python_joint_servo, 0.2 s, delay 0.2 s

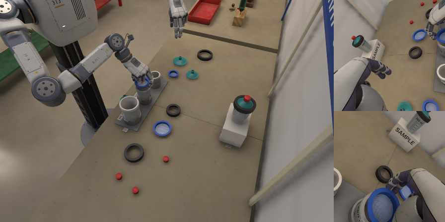R joints 59 15 -80 111 27 -90 70, 465 68 1041, 0 0 -100, 96 30 0, 70, tips 15 2 125, 24 87 125, 6 87 126, -10 41 61, -21 40 55. L joints 71 89 -64 123 93 -59 2, 450 329 1191, 0 0 -100, -84 55 0, 88, tips 15 5 124, 24 -98 126, 6 -98 125, -10 -40 66, -22 -39 59. Torso joints 849. Base. Camera 1038 -412 1731, -41 47 -78, 76 65 -1
right.servo_j([1.024, 0.255, -1.389, 1.944, 0.466, -1.572, 1.221])
right.gripper.move(0.070)
right.move_thumb(0.015, 0.002, 0.125)
right.move_index(0.024, 0.087, 0.125)
right.move_middle(0.006, 0.087, 0.126)
right.move_ring(-0.010, 0.041, 0.061)
right.move_little(-0.021, 0.040, 0.055)
left.servo_j([1.245, 1.545, -1.119, 2.149, 1.616, -1.033, 0.033])
left.gripper.move(0.088)
left.move_thumb(0.015, 0.005, 0.124)
left.move_index(0.024, -0.098, 0.126)
left.move_middle(0.006, -0.098, 0.125)
left.move_ring(-0.010, -0.040, 0.066)
left.move_little(-0.022, -0.039, 0.059)
torso.move(0.849)
base.move(0.000, 0.000, 0.000)

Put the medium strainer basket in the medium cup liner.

right.servo_j([1.034, 0.234, -1.407, 1.919, 0.458, -1.593, 1.211])
right.gripper.move(0.055)
right.move_thumb(0.015, 0.005, 0.126)
right.move_index(0.023, 0.085, 0.126)
right.move_middle(0.006, 0.086, 0.125)
left.servo_j([1.244, 1.545, -1.119, 2.148, 1.617, -1.032, 0.031])
left.gripper.move(0.087)
left.move_index(0.024, -0.097, 0.125)
left.move_middle(0.006, -0.099, 0.125)
left.move_little(-0.021, -0.040, 0.059)
